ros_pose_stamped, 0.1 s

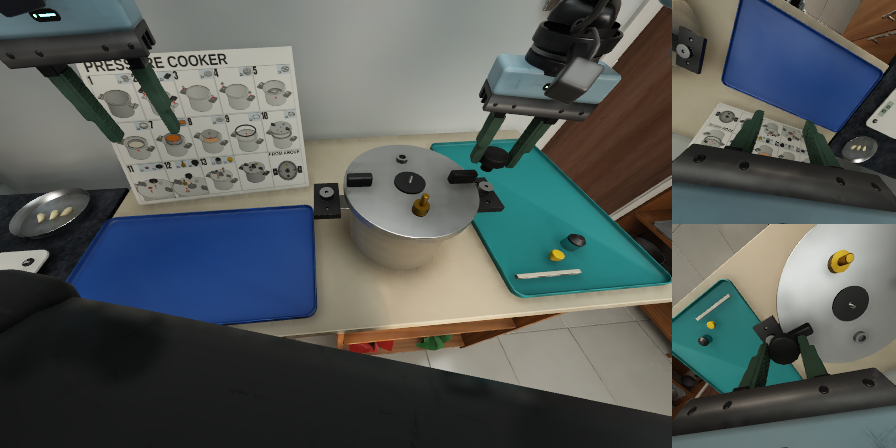R 507 -175 208, 1 -1 -100, 6 100 -1, 39. L 397 298 270, 0 0 -100, -46 89 0, 56. Base. Camera 178 13 421, 59 11 -80, 18 -98 0
right_pose: {position: {x: 0.5068, y: -0.1750, z: 0.2076}, orientation: {x: 0.031, y: 1.000, z: -0.003, w: 0.004}}
right_gripper: {position: 0.0393}
left_pose: {position: {x: 0.3972, y: 0.2975, z: 0.2703}, orientation: {x: 0.235, y: -0.972, z: -0.002, w: 0.000}}
left_gripper: {position: 0.0556}
base: {forward: 0.0000, left: 0.0000, turn_left: 0.000}

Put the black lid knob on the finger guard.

right_pose: {position: {x: 0.5098, y: -0.1114, z: 0.2114}, orientation: {x: -0.098, y: 0.995, z: -0.002, w: 0.004}}
right_gripper: {position: 0.0295}
left_pose: {position: {x: 0.3975, y: 0.2972, z: 0.2708}, orientation: {x: 0.235, y: -0.972, z: -0.002, w: 0.000}}
